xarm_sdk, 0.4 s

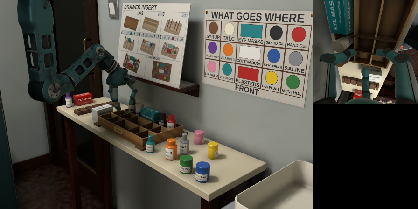R 388 129 915, 13 7 -99, -98 18 -12, 61, tips 0 -39 152, 34 19 152, -34 19 153. Base. Camera -54 -1131 1335, 41 86 -31, 90 -44 -1
arm.set_servo_cartesian([388.4, 128.8, 914.8, -173.1, 5.5, -99.5])
arm.set_gripper_position(350)
arm.move_thumb(0.0, -38.6, 152.4)
arm.move_index(33.5, 19.4, 152.2)
arm.move_middle(-33.6, 19.4, 152.7)
base.move(0.0, 0.0, 0.0)

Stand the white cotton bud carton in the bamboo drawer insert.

arm.set_servo_cartesian([365.7, 190.6, 920.1, -177.6, 6.1, -84.0])
arm.set_gripper_position(351)
arm.move_thumb(0.0, -38.2, 152.3)
arm.move_index(34.0, 18.8, 152.1)
arm.move_middle(-33.6, 19.6, 152.6)
base.move(-0.1, 0.0, 0.0)
